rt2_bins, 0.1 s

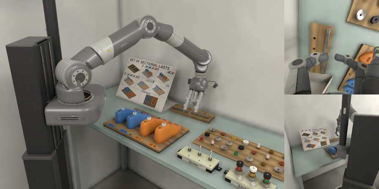R 657 362 98, -1 -1 -100, -49 -87 1, 16, tips 0 -21 158, 30 125 157, 0 18 160, -30 125 157. Base. Camera 346 -962 709, -1 92 -38, 100 1 1

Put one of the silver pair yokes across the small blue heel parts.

0 132 129 120 128 128 122 228 128 128 128 128 128 128 128 128 128 128 128 128 128 128 128
